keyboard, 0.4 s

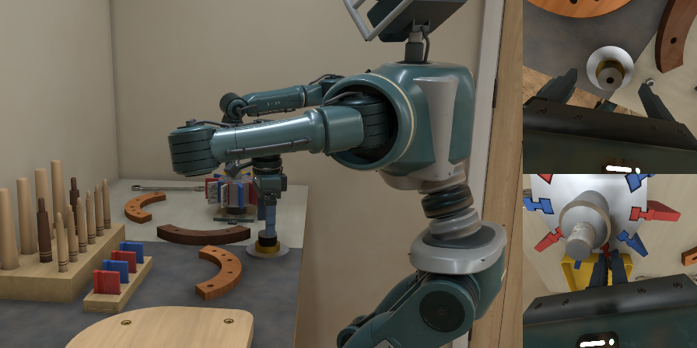R -80 437 1664, -3 98 18, -98 1 -21, 8. L 14 457 1324, 0 100 0, -17 0 99, 101. Base. Camera 1271, 0 25 97, 100 -1 0

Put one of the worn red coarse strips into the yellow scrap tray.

R> r4 x8 L> a49 r38 s30 i1 e36 l2 x58
